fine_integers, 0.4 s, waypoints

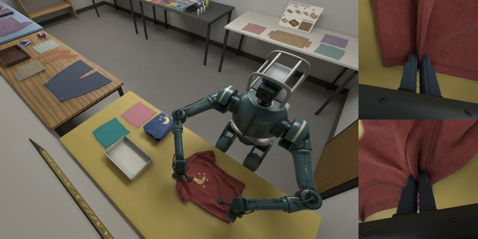R 539 -183 14, 1 0 -100, 100 5 1, 5. L 511 171 15, 0 0 -100, -100 -8 0, 6. Base. Camera 830 83 1125, -46 -41 -78, -65 76 -2
53932,-18263,1437,21578,22785,81,499,51083,17122,1471,-23025,21345,-19,617,0,0,0

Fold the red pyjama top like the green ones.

53618,-18455,3477,21553,22821,75,642,50838,17283,3338,-23105,21245,49,67,-6,39,1
